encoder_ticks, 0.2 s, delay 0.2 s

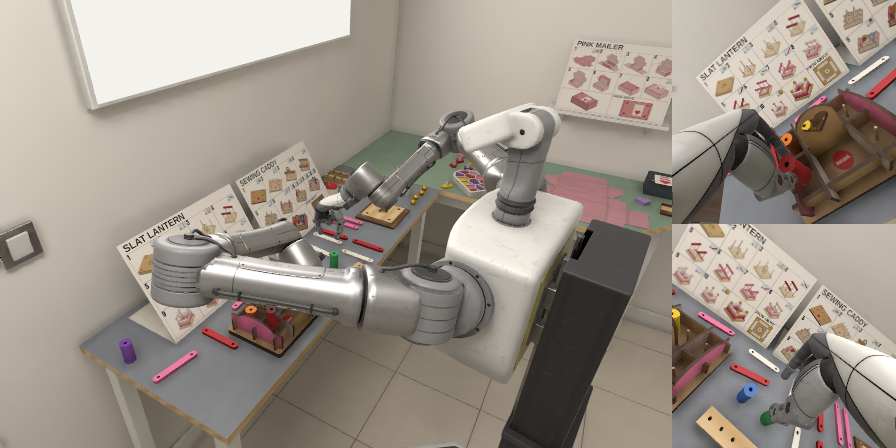R joints 80 64 -92 130 40 -65 91, 601 -153 972, -1 0 -100, 99 13 -1, 24, tips 14 23 134, 16 79 136, 7 47 80, -11 44 71. L joints 87 56 -95 121 -132 73 -77, 544 156 914, 0 1 -100, -99 -13 0, 12, tips 15 -31 134, 19 -70 135, 7 -48 67, -11 -38 69. Torso joints 727. Base. Camera -120 757 1720, 52 -68 -52, -79 -61 2
2953,2773,999,3523,2509,1304,3086,24,14,23,134,16,79,136,7,47,80,-11,44,71,3036,2690,973,3430,541,2883,1167,12,15,-31,134,19,-70,135,7,-48,67,-11,-38,69,727,0,0,2048

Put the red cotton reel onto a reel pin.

2953,2772,999,3522,2509,1304,3085,24,14,23,134,16,79,135,7,47,80,-11,43,71,3028,2686,970,3426,531,2881,1171,0,20,-63,122,22,-39,121,7,-48,67,-11,-39,69,727,0,0,2048
